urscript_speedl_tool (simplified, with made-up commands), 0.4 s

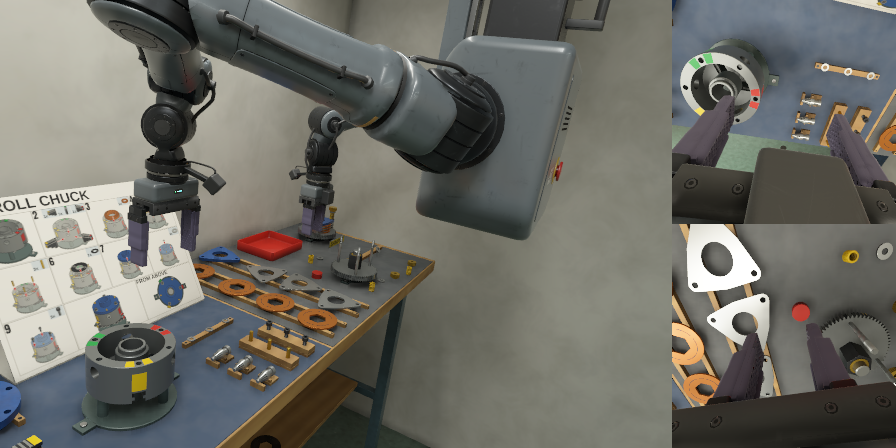R -13 377 1229, 0 100 0, 48 0 88, 44. L -249 301 748, 0 100 0, 48 0 88, 94. Base. Camera 1376, 4 28 96, 99 -14 0

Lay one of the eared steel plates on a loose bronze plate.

right: speedl(in_tool([0.084, -0.050, 0.085, -0.01, 0.00, -0.40]), a=5)
right: rq_move(136)
left: speedl(in_tool([0.000, 0.000, 0.000, 0.00, 0.00, 0.00]), a=5)
left: rq_move(0)
set_base([0.000, 0.000, 0.000])
